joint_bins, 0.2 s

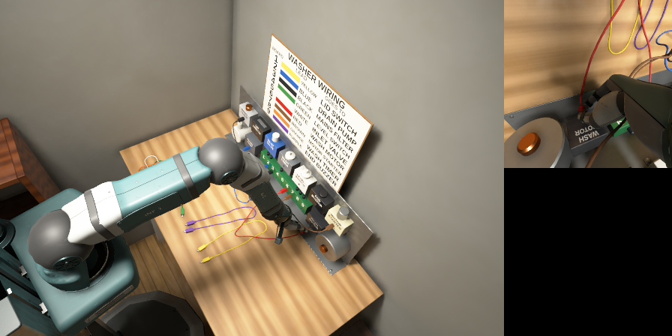R joints 16 71 87 -11 -129, 659 -206 67, 59 -65 -47, 7 62 -78, 0, tips 15 36 124, 16 56 126, 7 45 63. Torso joints 860. Base. Camera 110 -425 1134, 44 40 -80, 73 -68 7

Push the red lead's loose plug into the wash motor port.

128 129 128 122 133 0 128 128 128 128 128 128 128 128 128 128 128 128 128
